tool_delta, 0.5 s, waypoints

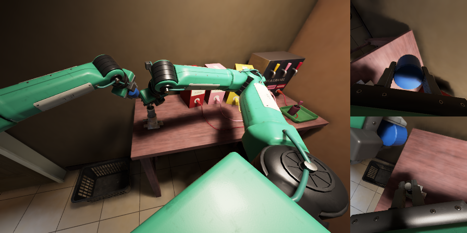R -116 320 431, -40 80 45, 75 0 66, 13. L -214 312 514, 1 77 64, 37 -59 72, 52. Head -34 43. Camera 473, 0 69 73, 100 0 0

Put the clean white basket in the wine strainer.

R476499532500500500491 L500500500500500500495
